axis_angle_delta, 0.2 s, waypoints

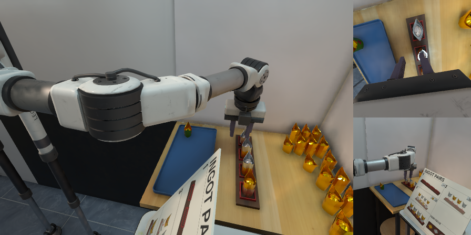R 834 258 843, 1 17 -99, 100 -1 1, 37. Base. Camera 754 -297 1233, -20 83 -53, 98 22 -2

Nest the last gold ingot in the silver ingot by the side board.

position: -4.7 1.9 0.0; rotation: 0.74 0.20 0.64 2.3
base: 0.0 0.0 0.0
